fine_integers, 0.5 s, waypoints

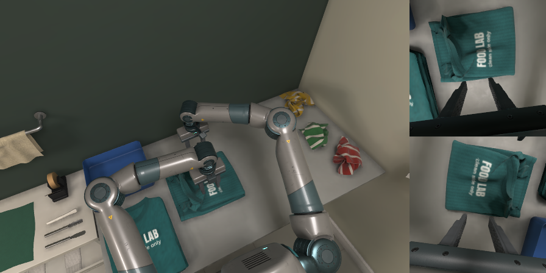R 676 -95 168, 0 -5 -100, 0 100 -5, 57. L 471 -65 167, -1 -5 -100, -1 -100 5, 57. Base. Camera 50 120 1119, 56 -23 -79, -43 -90 -4
67639,-9495,16796,-76,-31389,740,5707,47068,-6518,16747,30932,-89,-112,5656,0,0,0

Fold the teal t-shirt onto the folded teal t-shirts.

67457,-20787,15810,-165,-31331,-63,5707,46937,-16449,15803,31415,-93,-87,5656,2,-9,3
